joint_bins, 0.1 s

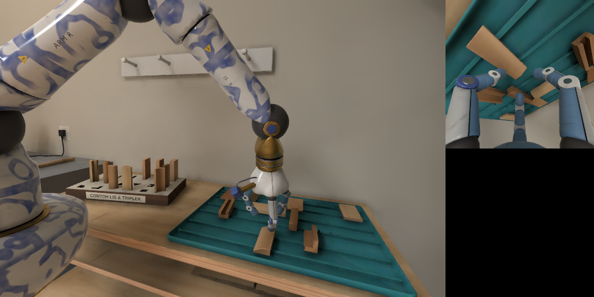R joints 65 42 8 94 20 36 -96, 399 -429 65, 33 1 -94, 88 35 32, 54, tips 0 -35 146, 30 17 147, -30 17 147. Torso joints 587. Base. Camera -141 -502 314, 93 35 -15, 35 -94 3

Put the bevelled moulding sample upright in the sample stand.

127 129 130 124 117 132 113 97 128 128 128 128 128 128 128 128 128 128 128 128 128
